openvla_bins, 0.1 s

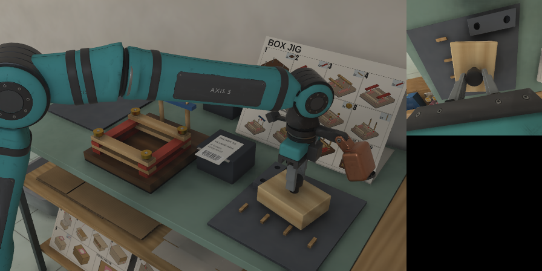R 211 102 1016, 0 84 54, 60 -43 67, 35. Base. Camera 730, -1 -84 -54

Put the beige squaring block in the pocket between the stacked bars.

120 115 125 128 127 126 58 128 128 128
